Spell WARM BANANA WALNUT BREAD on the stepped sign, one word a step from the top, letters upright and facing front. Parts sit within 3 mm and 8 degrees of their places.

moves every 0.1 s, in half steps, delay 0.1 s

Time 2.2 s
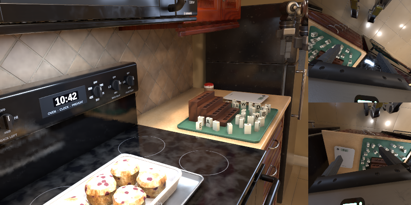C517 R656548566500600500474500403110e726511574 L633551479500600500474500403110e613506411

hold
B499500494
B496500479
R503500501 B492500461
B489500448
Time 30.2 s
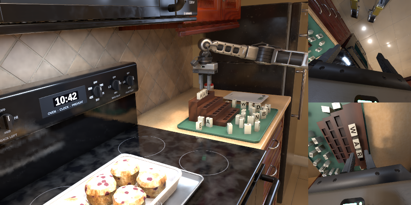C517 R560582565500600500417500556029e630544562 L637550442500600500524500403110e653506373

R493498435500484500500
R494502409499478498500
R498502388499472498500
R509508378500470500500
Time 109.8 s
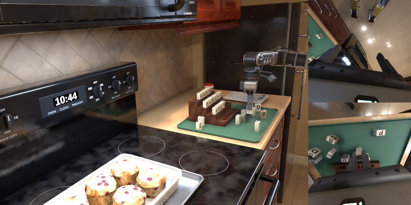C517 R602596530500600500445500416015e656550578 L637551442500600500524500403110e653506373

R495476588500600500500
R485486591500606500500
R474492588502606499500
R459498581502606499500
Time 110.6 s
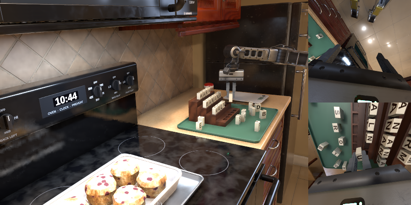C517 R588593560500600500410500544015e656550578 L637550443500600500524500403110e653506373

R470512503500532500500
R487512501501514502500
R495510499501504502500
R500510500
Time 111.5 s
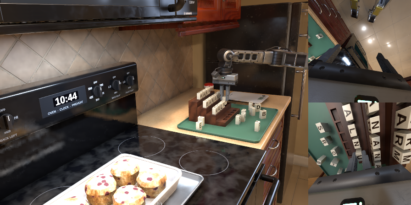C517 R584597560500600500418500557015e653551577 L637550443500600500524500403110e653506373

R502508499
R502516499
R502520499
R500516500
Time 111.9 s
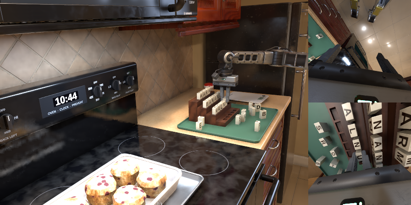C517 R584600560500600500418500557015e653551577 L637551443500600500524500403110e653506373

R500510500
hold
hold
hold
R500504500500500500514
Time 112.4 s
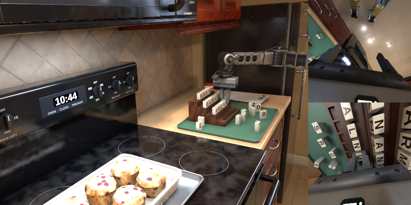C517 R584601560500600500418500557015e654551577 L637550442500600500524500403110e653506373

hold
hold
hold
R500486500
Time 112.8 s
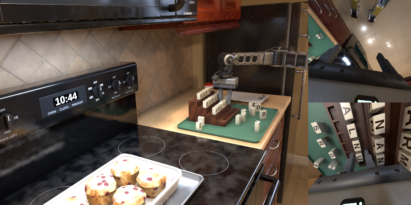C517 R584601560500600500418500557029e654551577 L637551443500600500524500403110e653506373

R500462500
R508452498500492500500
R522462494500482500500
R549480486500462500500
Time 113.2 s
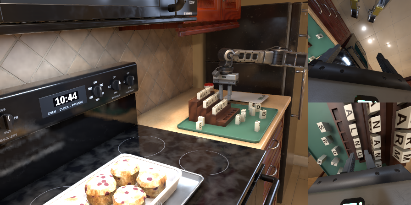C517 R585594560500600500416500554029e655550577 L637551442500600500524500403110e653506373

R582496479500436500500
R604510473500420500500e589484523
R612522471499416498500e597490516
R595530473499428498500
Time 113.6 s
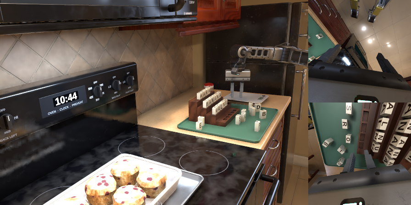C517 R603594555499600501400499509029e672547581 L637551442500600500524500403110e653506373

R567534480499448498500
R535534489499470498500
R514532497
R503524501
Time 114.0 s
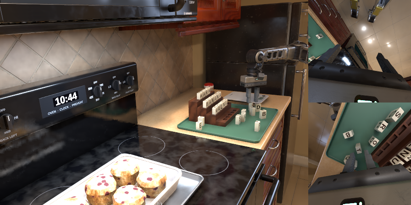C517 R615601552500600500403500476029e681545582 L637551442500600500524500403110e653506373

R500516500
hold
hold
hold
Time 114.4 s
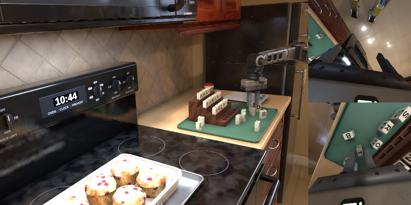C517 R615604552500600500403500476029e681545582 L637551443500600500524500403110e653506373

R500506500
R500512500
R500526500
R500536500
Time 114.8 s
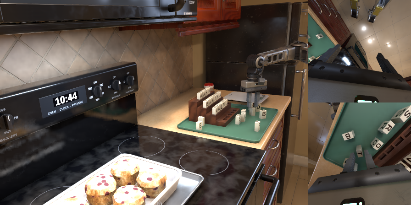C517 R615606552500600500403500476029e680545582 L637550443500600500524500403110e653506373

R500528500
R500514500500500500471
hold
hold
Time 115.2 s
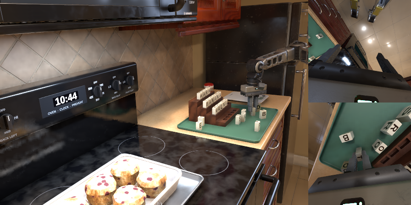C517 R615610552500600500403500476015e680545582 L637550442500600500524500403110e653506373

hold
R500498500
R500480500
R498456501500502500500
R486442508500512500500
R471440519500526500500
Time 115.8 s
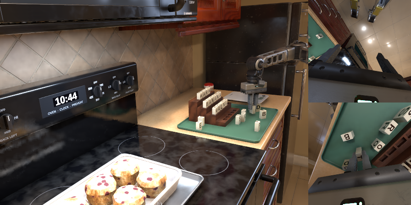C517 R615604552500600500402500478015e680545582 L637550442500600500524500403110e653506373

R443450537500552500500
R420464553500574500500
R408482557500584500500
R409492554503580501500
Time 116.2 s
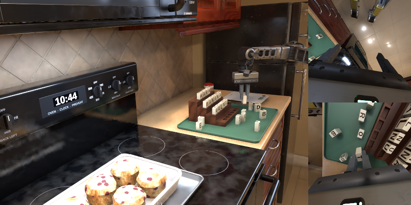C517 R602595560500600499402500520015e668547581 L637550443500600500524500403110e653506373

R428500536503562501500
R454506517501540502500
R478512506501518502500
R494512501
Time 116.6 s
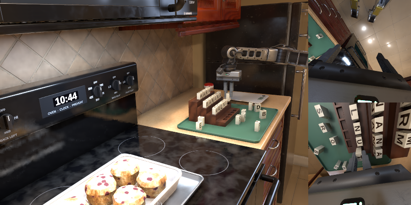C517 R589595567500600500417500556015e659549579 L637551443500600500524500403110e653506373

R501512502
R501508502500500500500
R500504500
hold
